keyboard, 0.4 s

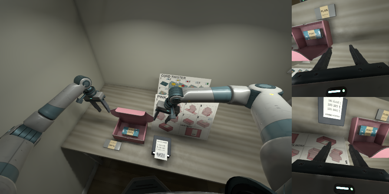R 99 637 376, -19 98 4, -96 -20 20, 69. L -303 636 455, 20 98 -4, -96 20 19, 69. Base. Camera 806, 0 73 68, 100 0 0

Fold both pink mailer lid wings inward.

R> a29 f7 s18 i1 j3 L> d19 f6 s27 l4
